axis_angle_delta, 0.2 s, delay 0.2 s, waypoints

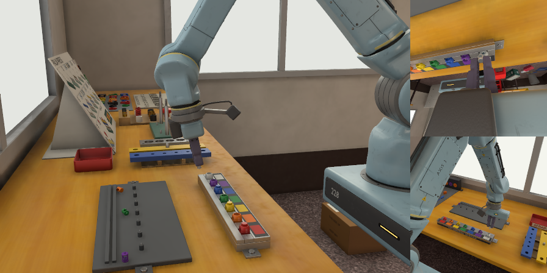R 470 -111 66, -19 1 -98, -1 -100 -1, 8. Base. Camera 626 693 321, -20 -95 -24, -98 21 -1

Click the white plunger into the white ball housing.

position: -2.1 -0.4 -1.2; rotation: -0.17 0.97 -0.18 2.7; gripper: 0.0
base: 0.0 0.0 0.0
